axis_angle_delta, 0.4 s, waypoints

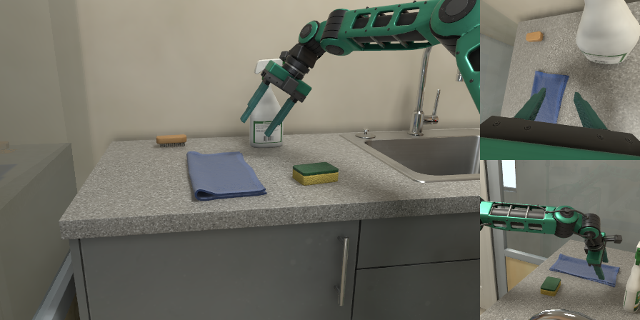R 509 -807 1010, 54 -10 -84, -84 -10 -53, 72. Camera 706 266 1239, -13 -95 -29, -99 14 0

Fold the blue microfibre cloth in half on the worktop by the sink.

position: -1.4 3.2 3.2; rotation: 0.65 0.29 0.70 0.7; gripper: 8.0
